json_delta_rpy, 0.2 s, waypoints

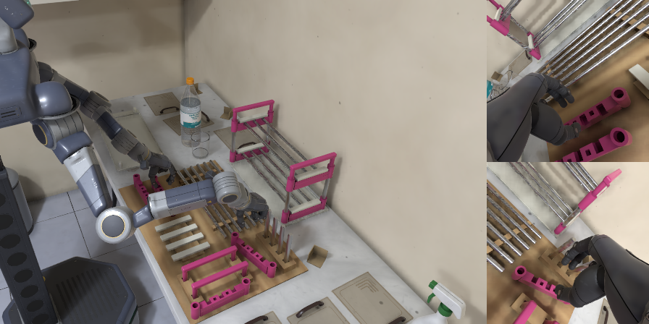R 511 -507 912, 0 0 -100, 99 15 0, 34, tips 15 22 124, 24 71 125, 6 72 125, -10 40 66, -21 39 59. L 401 -125 834, 0 0 -100, -100 8 0, 34, tips 15 -22 124, 24 -71 125, 6 -72 125, -10 -40 66, -21 -39 59. Base. Camera -92 -1253 1868, 48 63 -61, 82 -57 6

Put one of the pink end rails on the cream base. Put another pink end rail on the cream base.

{"right": {"position": {"x": 6.3, "y": -16.2, "z": -32.4}, "rotation": {"roll": -0.2, "pitch": -0.1, "yaw": 1.0}, "grip": 0.38, "thumb": {"thumb_x": 0.1, "thumb_y": -1.4, "thumb_z": 0.2}, "index": {"index_x": 0.0, "index_y": 1.4, "index_z": 0.2}, "middle": {"middle_x": 0.0, "middle_y": 0.6, "middle_z": -0.4}, "ring": {"ring_x": 0.0, "ring_y": 0.1, "ring_z": -0.1}, "little": {"little_x": 0.0, "little_y": 0.0, "little_z": 1.0}}, "left": {"position": {"x": 0.0, "y": 0.2, "z": -6.0}, "rotation": {"roll": -0.1, "pitch": -0.1, "yaw": 0.0}, "grip": 0.39, "thumb": {"thumb_x": 0.1, "thumb_y": 1.4, "thumb_z": 0.2}, "index": {"index_x": 0.0, "index_y": -1.4, "index_z": 0.2}, "middle": {"middle_x": 0.5, "middle_y": -1.0, "middle_z": 0.2}, "ring": {"ring_x": -0.1, "ring_y": -0.1, "ring_z": 0.0}, "little": {"little_x": 0.2, "little_y": 0.0, "little_z": -0.2}}}
